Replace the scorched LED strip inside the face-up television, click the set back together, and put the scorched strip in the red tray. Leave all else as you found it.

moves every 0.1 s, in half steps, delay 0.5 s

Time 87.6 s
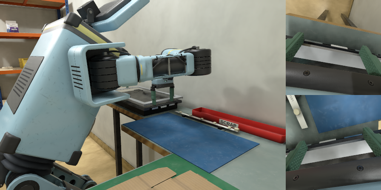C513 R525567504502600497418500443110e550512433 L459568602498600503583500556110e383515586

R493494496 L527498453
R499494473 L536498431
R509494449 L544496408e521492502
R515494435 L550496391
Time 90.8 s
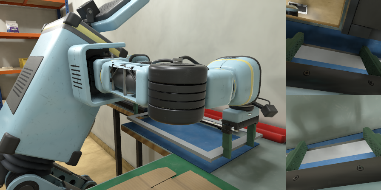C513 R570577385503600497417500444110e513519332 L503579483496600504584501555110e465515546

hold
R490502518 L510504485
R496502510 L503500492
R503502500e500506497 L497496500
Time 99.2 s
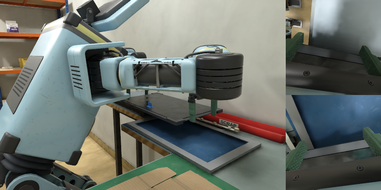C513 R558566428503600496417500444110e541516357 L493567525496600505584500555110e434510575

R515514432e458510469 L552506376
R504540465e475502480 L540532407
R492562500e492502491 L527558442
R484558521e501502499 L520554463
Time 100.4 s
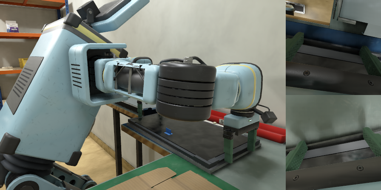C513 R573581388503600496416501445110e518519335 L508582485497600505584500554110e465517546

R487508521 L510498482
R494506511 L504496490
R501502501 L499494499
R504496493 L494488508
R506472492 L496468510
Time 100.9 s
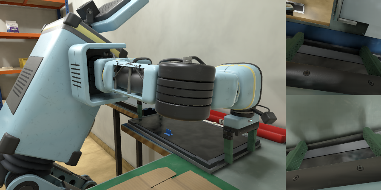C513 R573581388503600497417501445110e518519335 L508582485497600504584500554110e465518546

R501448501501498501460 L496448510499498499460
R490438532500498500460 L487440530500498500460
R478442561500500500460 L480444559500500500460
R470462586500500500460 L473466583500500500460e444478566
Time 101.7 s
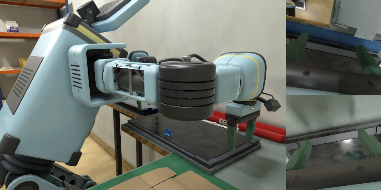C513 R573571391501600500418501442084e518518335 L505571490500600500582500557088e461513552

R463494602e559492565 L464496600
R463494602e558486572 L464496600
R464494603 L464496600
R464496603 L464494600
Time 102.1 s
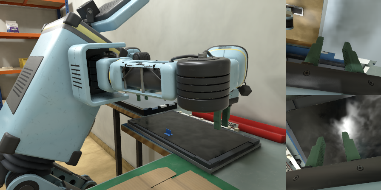C513 R565567413500600500418500442027e528517343 L498567511501600500583499556031e447510567

R464496603 L464494600e426500525
R463494604500502500500e542486599 L465496599e429496519
R463494604e533486602 L465496599e432500517
R464494603e526488603 L464494600501502501500e433500512
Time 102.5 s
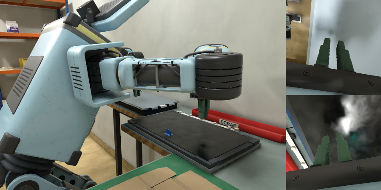C513 R556566435500600500418500442014e540516357 L490566533501600500583500556014e429511578

R463496602e518490606 L463496602
R464494603 L464494600
R464496603 L464498600
R464494603 L464496600
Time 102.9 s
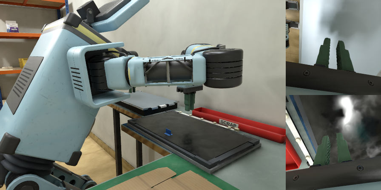C513 R548564458500600499418500443014e550513378 L482565555501600500583500556014e412512584

R464494603 L464494597
R464494597 L467494592
R468496587e477490590 L470496586
R476496569 L477498568e489496500
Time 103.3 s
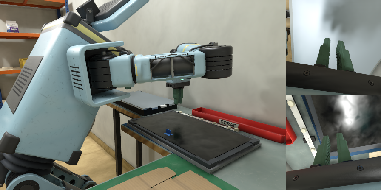C513 R539563480500600499418500443014e555511402 L474564577500600500583500556014e399512586

R483496548 L483498545
R493496524 L494494523
L497502506500500500500
L500500500
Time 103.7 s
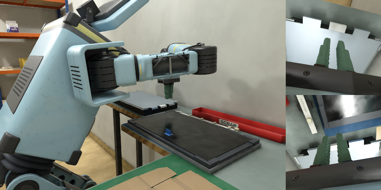C513 R531562502500600499418499443014e552511425 L467563598500600500583500556014e391513587

hold
R500502500 L500502500
R501518493 L500518497
R504536487 L499536496
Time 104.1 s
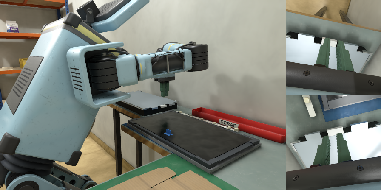C513 R528562511500600499418500443014e548509436 L463563606500600500583500556014e389513586

R506550483 L497550494
R503554483 L499554493
R503550489 L500550494
R500540497 L501540496
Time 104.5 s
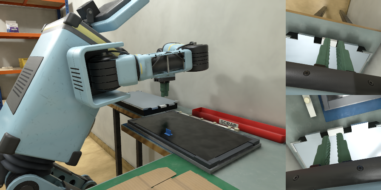C513 R528562511500600500418500443014e548509436 L463563606500600500583500556014e389513586

R496524504 L504524493
R491508511 L506508489
R491500514 L509498486
R491500511 L509498489
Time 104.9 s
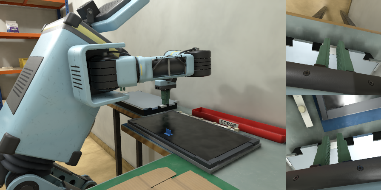C513 R529573507500600500418500443014e550514433 L463574605500600500583500556014e388517587

R491500511 L510498487
hold
R491500511504500501500
hold
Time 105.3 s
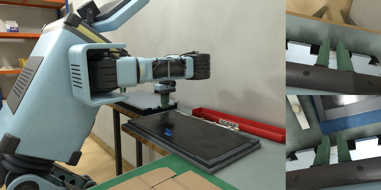C513 R528577508500600499418500443014e550517434 L464578603500600500583500556014e388519587

R491496511 L511496489
R491484511 L511484489e506488500
R491466511 L510468487
R491456511 L510460487
R490458510 L509464486
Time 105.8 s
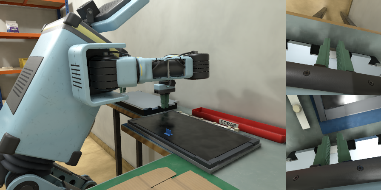C513 R528577508501600498417500444014e549517435 L464578603499600501583500556014e388519587

R489472511 L510476487
hold
L510496487
hold
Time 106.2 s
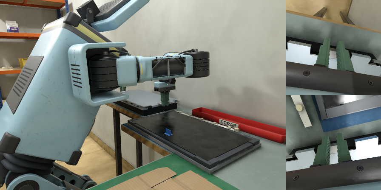C513 R528573508501600498417500444014e549515435 L464574603499600502583500556014e389517587

R493496507 L511496483
R499496490 L519496465
R506496466 L527496442
R516494442504498504500 L536496420496502499500
R522494425 L542496403e534492500
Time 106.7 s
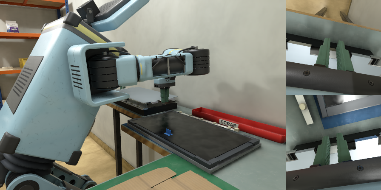C513 R528569508501600498417500444014e549513435 L464571603499600502583500556014e388515586

R525496417503500506500 L544498391494500500500
R525496411 L545496389
R526496410 L546498387
R527496408501498504500 L546496384e559496495
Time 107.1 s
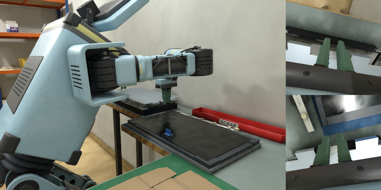C513 R530569502501600498417500444014e551513430 L466570597499600502583500556014e389515587

R527496408e492498398 L546496384493502499500e567490490
R527496408503498506500e484494398 L545496386
R527494408 L546496387496500499500
R526500407 L545498386494498500500
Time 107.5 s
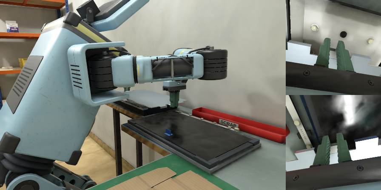C513 R538569482500600498417499444014e555514410 L474570577497600501583502556014e397515587

R527498408501498504500 L545496386
R529496410 L545496386
R527496408 L545496386494500497500e587498460
R527498408503498506500 L545496386493500499500e587496454
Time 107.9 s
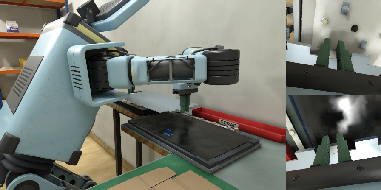C513 R546569460498600497418497443014e553514387 L482570555496600500583503556014e410513585

R527498408e450504429 L545496386e584496448
R529496410 L545494389e582498441
R529496410501496504500 L545494389494500497500e577500438
R527500408 L543498387494500500500e575502431
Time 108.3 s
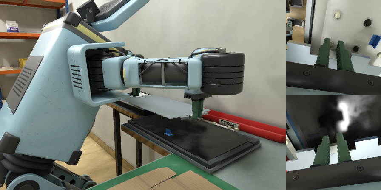C513 R554569438498600496417496444014e546516366 L490570534495600499583504556014e427514579

R529498410 L543496387e571500427
R526502412 L542498389494498497500e564504425
R522510425501498504500 L537506404494498497500e553508431
R516520445 L532518424e539514445
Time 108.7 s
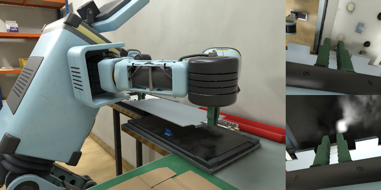C513 R562569416496600496417494444014e534517349 L498570512494600498583506556014e444512569

R506530475 L520530452e523518466
R496534499 L510534476
R493530510 L507528487
R493522513 L506522489
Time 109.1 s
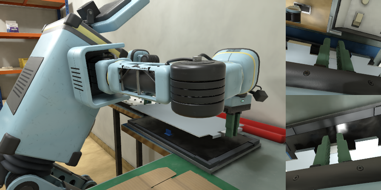C513 R570569395496600495418493444014e524519339 L506570491493600498582507556014e459513554

R493510513 L506510489
hold
R493502513
hold
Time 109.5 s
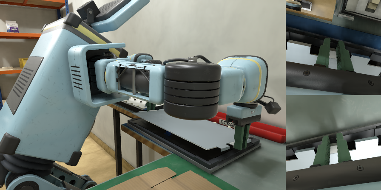C513 R573576388495600494418492444014e521519337 L508577485493600497582508556014e464516547

R494502511
R497502506 L503500494
R500500500 L499500499
R506500494 L496498504
R507496490503498500500 L494494511
R504474499504498496500 L496472513503500494500
R497454514507500493512 L496452513506500492512
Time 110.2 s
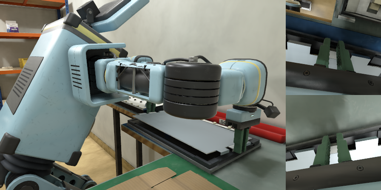C513 R573578389495600494418492444014e521519337 L508579485493600497582508556014e464518547

R481454544507500493500 L493454527506500492500
R467466575507500496500 L486468545504500493500e471474537
R458482595507500499500 L481486558e464482544
R454494599 L478498561
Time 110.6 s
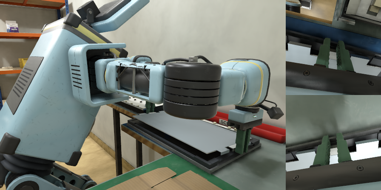C513 R574578387494600495419493442014e521519337 L507578486494600496582507556014e463518549

R453500600503500503500 L480502559
R453500600504500504500 L480502559
R454500599506502503500 L477502559
R454500599506502503500e552492555 L477502559
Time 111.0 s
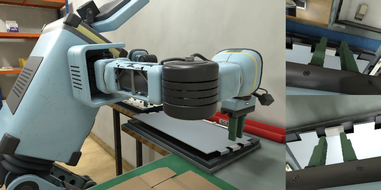C513 R570569396499600501418499442026e521518337 L505569491500600500583500556026e459512554

R453500600e555488564 L478502561
R453500600504500501500e553488574 L478504561
R454500599506500503500 L478504561
R454498599504500504500 L480500559
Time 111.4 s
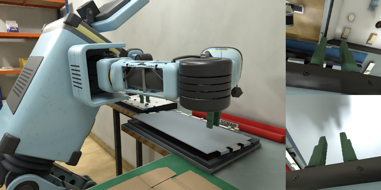C513 R559568418498600503418500442026e530518345 L501569505501600500583500556026e450511564

R451500599504500504500 L478500558e453496527
R453500600506500503500 L477502559e452496525
R454500599 L478502561e450500524
R454500599504500501500 L480504559e453500521
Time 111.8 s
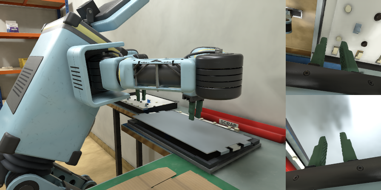C513 R549568440496600506418500443026e542516359 L496570518501600499583500556026e440512572

R453500600506500503500 L480502559e456504518
R454500599 L477502559e455504517
R454498599504500501500 L478500561
R453500600506500503500e495496600 L478502561
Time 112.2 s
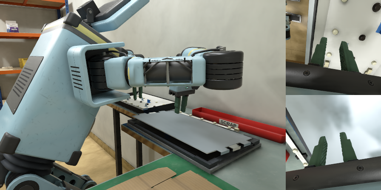C513 R538568461493599510418500443026e551514379 L491570531501600500583500556026e430512578

R454500599506500503500e488494599 L478504558
R454498599504500501500 L478502558
R453500600504500501500 L477502559
R453504597504500501500 L477504559
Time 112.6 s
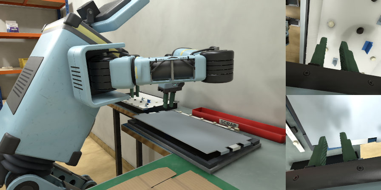C513 R528568483492599512418500443026e555514402 L487570544500600500583500556026e419513582

R453510589504500501500 L476506555
R454516579 L476508547
R463516559 L479508535
R474514539 L484508524501502501500
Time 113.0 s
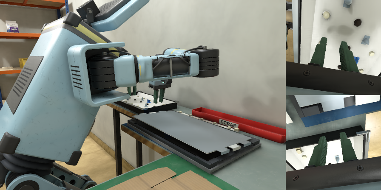C513 R517568505490598515418500443026e552513425 L482571557501600500583500556026e409513585

R489508520 L493504513
R497502506
hold
hold
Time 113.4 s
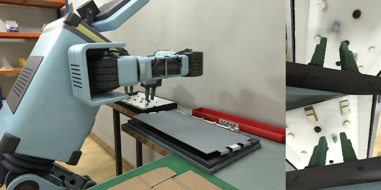C513 R506570524488598516418500443026e545515445 L476572569501600500583500556026e401515586

R500516500 L501518499
R499532499 L501536499
R499538499 L500542500e503510500
R500532500 L500538500
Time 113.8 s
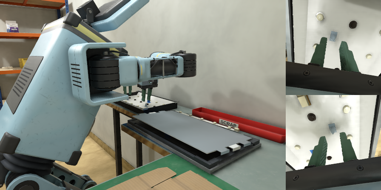C513 R503572530488598517418500443026e541517450 L474573572500600500583500555026e398516586

R500520500 L500530500
R500508500 L501524499
L500520500
hold
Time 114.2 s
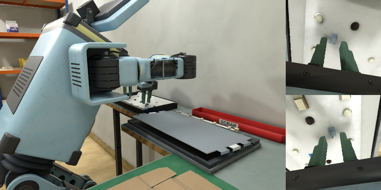C513 R502576530488598517418500443026e541519450 L475578572500600500583500556026e399517586

R503502503500500500482
hold
hold
hold
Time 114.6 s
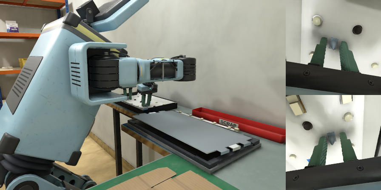C513 R502580529489598517418500443026e541521450 L475582572500600500583500556026e399519586

hold
R497500500499500501497
Re500492500
hold
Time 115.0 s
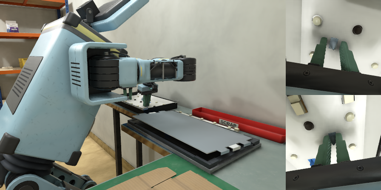C513 R503580530489598518418501443011e541521450 L475582572500600500583500556026e399519586

hold
R499490499
R500482500
R500486500
hold
R501508501
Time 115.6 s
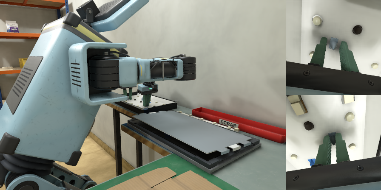C513 R503580530489598517418501443011e541520450 L475582572500600500583500556026e399519586

R501516504
R500514503
R501506501
hold
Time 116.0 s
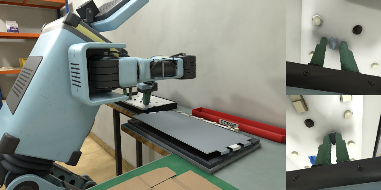C513 R503577529488598517418500443011e541519450 L475582572500600500583500556026e399519586

hold
R500502500500500500515 L500508500
L500498500500500500482
L500496500
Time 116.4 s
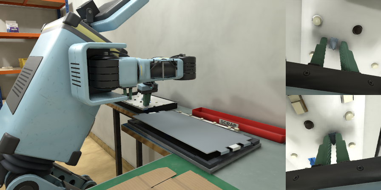C513 R503579530489598517418500443011e541520450 L475582572500600500583500556026e399519586

hold
hold
R501502501
R500516500 L501496499499500499495
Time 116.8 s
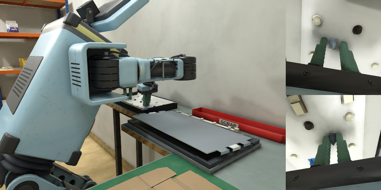C513 R503580530489598517418500443020e541520450 L475582572500600500583500555026e399519586

R500530500 L500496500499500499504
R500526500
hold
hold
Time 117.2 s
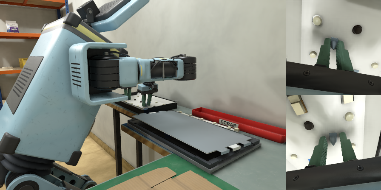C513 R503580530489598517418500443026e541520450 L474582572500600500583500556013e399519586

hold
hold
L501492501
L501484501
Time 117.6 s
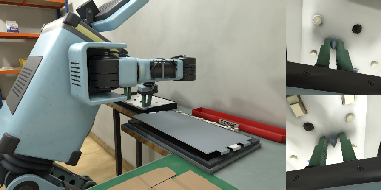C513 R503581530488598518418501443026e541521450 L474581572501600500583499555013e399518587

L503488503
L503498503
L501510501
L501516501
L501512501
hold
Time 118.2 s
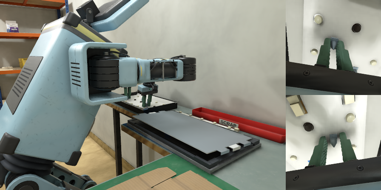C513 R503581530488598518418500443026e541521450 L474579572500600500583500555013e399518587

L501502501
hold
hold
hold
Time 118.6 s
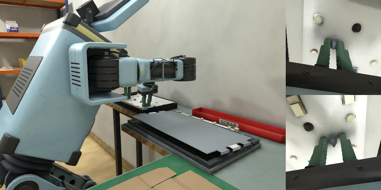C513 R503581530488598518418500443026e541521450 L475580572500600500583500555013e399518587

L503504503
hold
L503502503
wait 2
L503490503
L503480503
L501484501
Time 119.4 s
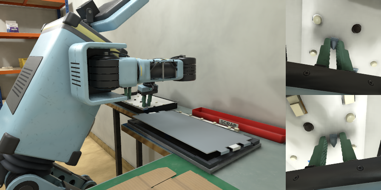C513 R503581530488598518418500443026e541521450 L475581572500600499583500556013e399519586

hold
L500514503
L500524503
L501520501
hold
